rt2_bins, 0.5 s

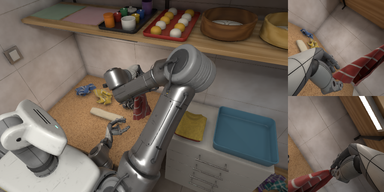R 602 -36 1225, 40 -28 -87, 91 25 34, 0, tips 18 47 133, 25 60 135, 6 57 134, -11 46 60. L 473 14 994, 82 -55 -17, -56 -83 0, 35, tips 14 -25 134, 26 -76 136, 7 -76 135, -11 -44 72. Base. Camera -28 -374 1806, 64 33 -69, 41 -91 -5

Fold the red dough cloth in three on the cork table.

0 133 132 122 128 129 112 255 128 128 128 128 128 128 128 128 128 128 128 128 127 118 126 130 132 152 170 128 128 128 128 128 128 128 128 128 128 128 128 128 128 128
